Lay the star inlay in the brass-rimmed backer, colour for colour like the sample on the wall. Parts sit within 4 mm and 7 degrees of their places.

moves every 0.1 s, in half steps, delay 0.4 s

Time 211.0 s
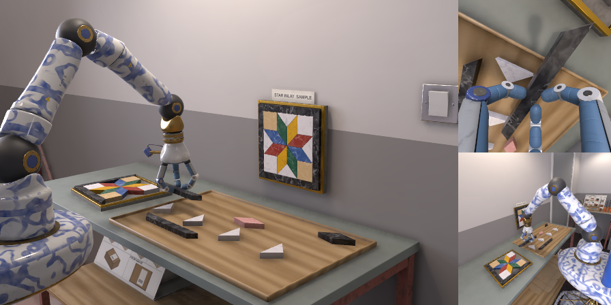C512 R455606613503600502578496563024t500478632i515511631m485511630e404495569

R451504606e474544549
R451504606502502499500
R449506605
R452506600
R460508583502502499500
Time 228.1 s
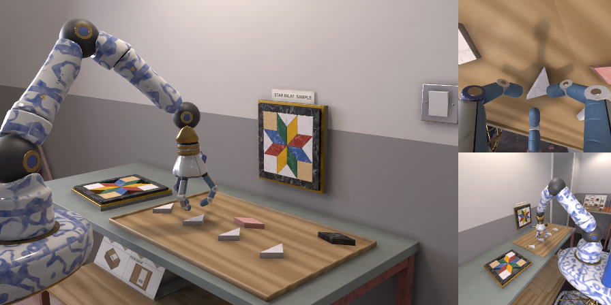C512 R475609570502600498565497424041t500472633i524514633m475514633e414496563

R550514446
R527508471
hold
hold
R500500500
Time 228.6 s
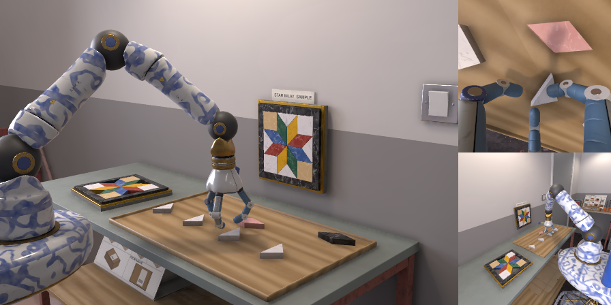C512 R495613549499600500567500425041t500472633i524514633m475514633e430503557

R500502500
R500512502
R498522501
R500520500
R500510500
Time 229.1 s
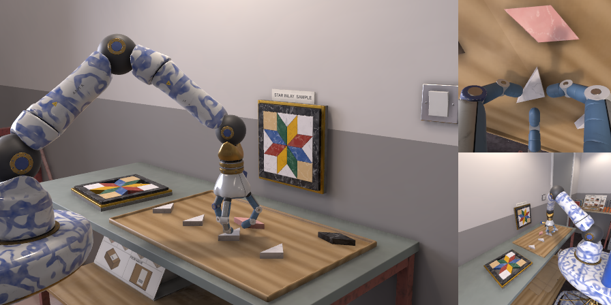C512 R498614545499600500567500425041t500472633i524514633m475514633e433505556

R500504500
hold
hold
Rt500504500i498498500m503499500
Rt500507500i496497500m505498500
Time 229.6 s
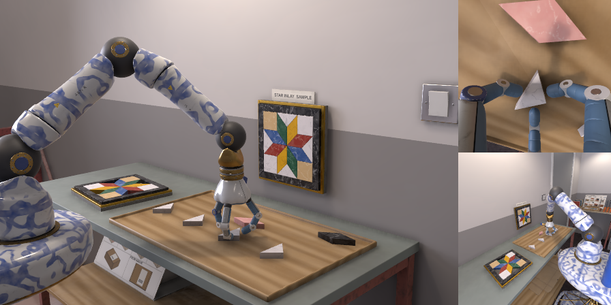C512 R498618545500600500567500425041t500472633i524514633m475514633e434506556

Rm504497500
Ri496498500m504497500
Rt500502500i495498500m504497500
Rt500498500i495498500m501500500
Rt500499499i498499499m502499499
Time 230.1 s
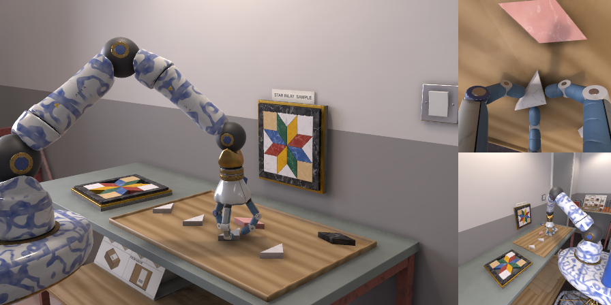C512 R498618545500600500567500425033t500477633i522512633m479513633e434506556

Rt500502498i496498497m505497497
Rm505497497
Rt500504498i495497497m506497497
hold
Rt500504498m507496496
hold
R500496500
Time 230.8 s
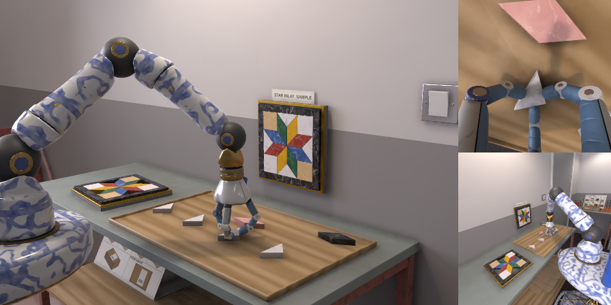C512 R498618545500600500567500425028t500478632i518511632m481511633e434506556

R500490500i494497496
R500480500
R498470500
R500462500
R500460500t500505498i493496496m508496495
R500474500i492496496m509495495
R500490500t500506497i492496495
